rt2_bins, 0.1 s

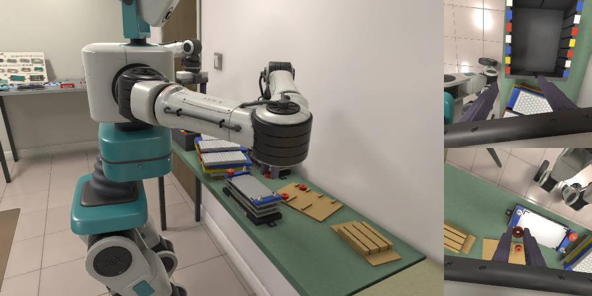R 371 -231 145, 0 0 -100, -38 92 0, 24. L 300 335 176, 0 0 -100, 94 35 0, 91. Base. Camera 1 -863 500, 32 87 -37, 94 -33 2

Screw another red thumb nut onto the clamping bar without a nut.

0 121 125 128 127 128 156 219 128 128 128 128 128 128 74 128 128 128
